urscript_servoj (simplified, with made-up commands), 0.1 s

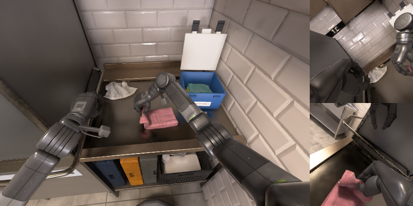R joints 50 3 -32 61 63 -85 -62, 528 16 935, 1 7 -100, -3 100 7, 4, tips 13 34 125, 21 52 126, 1 53 127, -13 47 121, -28 48 109. L joints 16 38 -27 137 -2 -68 44, 463 180 1077, 61 -6 -79, -79 7 -61, 19, tips 15 -30 124, 21 -64 125, 4 -64 125, -13 -64 122, -28 -65 109. Torso joints 382. Base. Head -6 46. Camera 73 -6 1475, 69 -7 -72, -10 -100 0
right: servoj([0.8797, 0.0519, -0.5599, 1.0605, 1.1032, -1.4766, -1.0866])
right: rq_move(245)
right: set_thumb([0.013, 0.034, 0.125])
right: set_index([0.021, 0.052, 0.126])
right: set_middle([0.001, 0.053, 0.127])
right: set_ring([-0.013, 0.047, 0.121])
right: set_little([-0.028, 0.048, 0.109])
left: servoj([0.2797, 0.6563, -0.4625, 2.3903, -0.0418, -1.1822, 0.7642])
left: rq_move(205)
left: set_thumb([0.015, -0.030, 0.124])
left: set_index([0.021, -0.064, 0.125])
left: set_middle([0.004, -0.064, 0.125])
left: set_ring([-0.013, -0.064, 0.122])
left: set_little([-0.028, -0.065, 0.109])
set_torso([0.382])
set_base([0.000, 0.000, 0.0000])
set_head([-0.0984, 0.7983])

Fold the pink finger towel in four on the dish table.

right: servoj([0.8577, 0.0915, -0.5217, 1.0839, 1.1457, -1.4795, -1.1307])
right: rq_move(255)
right: set_thumb([0.019, 0.074, 0.105])
right: set_index([0.019, 0.028, 0.115])
right: set_middle([0.005, 0.038, 0.119])
left: set_ring([-0.013, -0.063, 0.121])
set_head([-0.0970, 0.7986])
